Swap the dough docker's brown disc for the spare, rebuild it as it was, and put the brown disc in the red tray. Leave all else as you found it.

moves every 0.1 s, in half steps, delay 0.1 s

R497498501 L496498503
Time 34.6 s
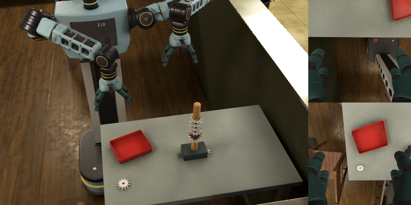C540 R451725516500600500599500516112t519434631i519566631m481566631r481434631e383653549 L518708564500600500401500484112t519566631i519434631m481434631r481566631e546668634

B501504500
B504513500
L501500503 B508526500
B512539500
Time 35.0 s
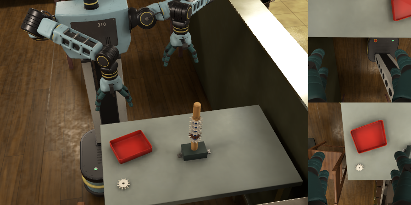C540 R454725515500600500599500516112t519434631i519566631m481566631r481434631e388653548 L522707564500600500401500484112t519566631i519434631m481434631r481566631e551668633

B514548500
B515552500
B516552501
B515548501
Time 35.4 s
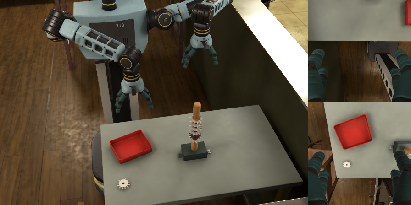C540 R478725512499600500599501516112t519434631i519566631m481566631r481434631e410653545 L546709561499600500401499484112t519566631i519434631m481434631r481566631e572669631

B512541500
B508530500
R491498505 B505517500
hold
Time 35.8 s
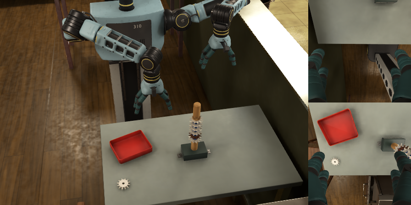C540 R492725511499600500599501516112t519434631i519566631m481566631r481434631e423653543 L559709559499600500401499484112t519566631i519434631m481434631r481566631e586668629

hold
hold
hold
hold
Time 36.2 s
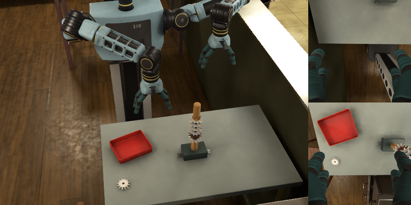C540 R490725511500600500599500516112t519434631i519566631m481566631r481434631e423653543 L557708559500600500401500484112t519566631i519434631m481434631r481566631e585668629

hold
hold
hold
hold
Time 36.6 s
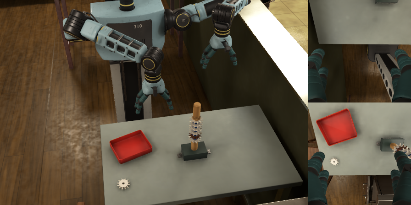C540 R491725511500600500599500516112t519434631i519566631m481566631r481434631e423653543 L559708559500600500401500484112t519566631i519434631m481434631r481566631e586668629

hold
hold
hold
L499500502500502500500
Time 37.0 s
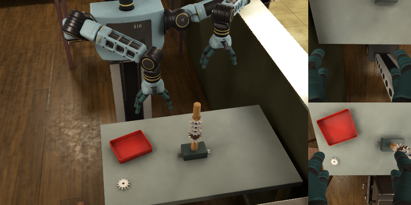C540 R491725511500600500599500516112t519434631i519566631m481566631r481434631e423653543 L559708559500600500401500484112t519566631i519434631m481434631r481566631e586668629

L499500502498506504500
L502502501497510507500
L505504498495518511500
L505508494493526514500e509538500
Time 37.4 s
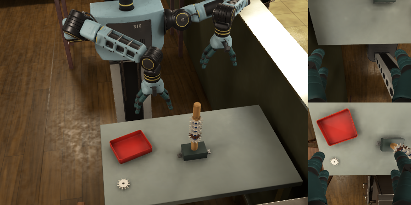C540 R491725511500600500599500516112t519434631i519566631m481566631r481434631e423653543 L559709559496600499401496489112t519566631i519434631m481434631r481566631e586671629

L503510488491536518500e512548494
L500512482489546519500e513556486
L492514474486556520500e515562474
L482516467485566517500e515560460
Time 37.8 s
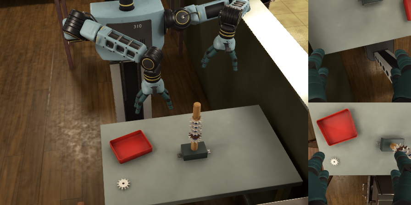C540 R491725511500600500599500516112t519434631i519566631m481566631r481434631e423653543 L559711556485599496402486512112t519566631i519434631m481434631r481566631e588679628

L471514459484576515500e511558445
Re503502499 L463510453483584512500e508546433
L455504450481590507500e504534422
Re503502499 L453498446482592500500e500514418
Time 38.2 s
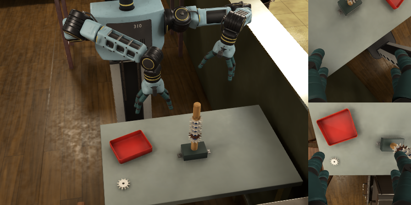C540 R491725511500600500599500516112t519434631i519566631m481566631r481434631e423653543 L554713549475597496418481555112t519566631i519434631m481434631r481566631e590687619

Re503504499 L452492448482592491500e494494415
L456486452485590486500e490478420
L463480458485584480500e486464427
L473478465490576475500e484450437
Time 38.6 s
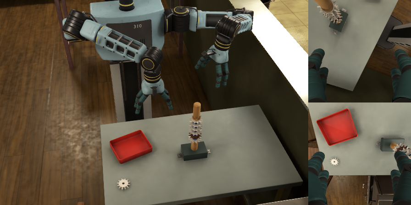C540 R491725511500600500599500516112t519434631i519566631m481566631r481434631e423653543 L547711540479598499455491589112t519566631i519434631m481434631r481566631e589685605

L482476469492566474500e483448447
L490474475494556475500e482446458
L496476480495546478500e483452470
L500480487496536480500e487462481
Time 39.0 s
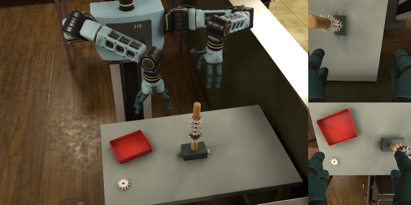C540 R491725511500600500599500516112t519434631i519566631m481566631r481434631e423653543 L546708536493600501487498599112t519566631i519434631m481434631r481566631e586677598

L502486492498524486500e489470486
L500490496
L498494499500506496500
hold
